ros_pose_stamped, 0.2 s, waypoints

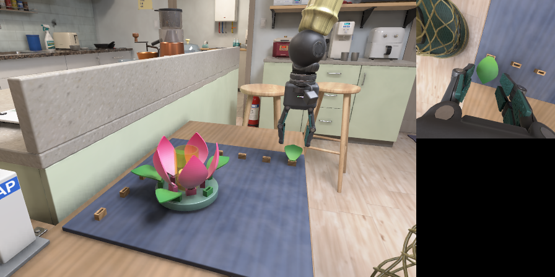R 498 -179 77, 0 0 -100, 98 -17 0, 55. Base. Camera 652 509 331, 12 -92 -37, -99 -13 1
pose: {position: {x: 0.4975, y: -0.1789, z: 0.0772}, orientation: {x: -0.766, y: -0.643, z: 0.000, w: 0.001}}
gripper: {position: 0.0550}
base: {forward: 0.0000, left: 0.0000, turn_left: 0.000}

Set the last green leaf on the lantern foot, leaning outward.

pose: {position: {x: 0.4970, y: -0.1783, z: 0.0690}, orientation: {x: -0.765, y: -0.644, z: 0.000, w: 0.001}}
base: {forward: 0.0001, left: 0.0000, turn_left: 0.000}
